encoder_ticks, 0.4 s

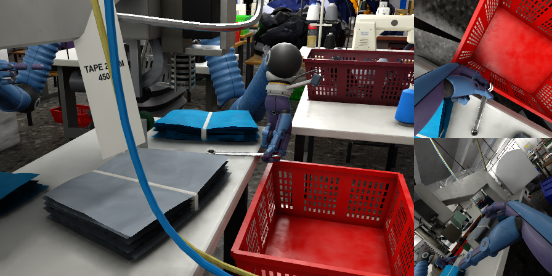R joints 16 20 -20 111 90 -38 31, 641 4 392, -15 99 4, 98 15 10, 116, tips 15 -27 139, 23 111 142, 6 111 142, -11 111 137. L joints 8 18 32 111 26 -109 145, 590 608 216, 81 -19 -56, 54 -16 83, 1, tips 15 -35 144, 23 -52 142, 6 -49 142, -9 -34 60. Torso joints 367. Camera 1512 731 563, -91 -27 -32, -28 96 0
2229,2272,1824,3306,3076,1611,2405,116,15,-27,139,23,111,142,6,111,142,-11,111,137,2140,2248,2414,3314,2339,808,3693,1,15,-35,144,23,-52,142,6,-49,142,-9,-34,60,367

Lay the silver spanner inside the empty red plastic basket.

2230,2272,1824,3307,3075,1611,2408,116,15,-27,139,23,111,142,6,111,142,-11,111,137,2152,2261,2414,3329,2349,779,3707,0,16,-57,141,21,-41,137,5,-39,137,-9,-36,58,366
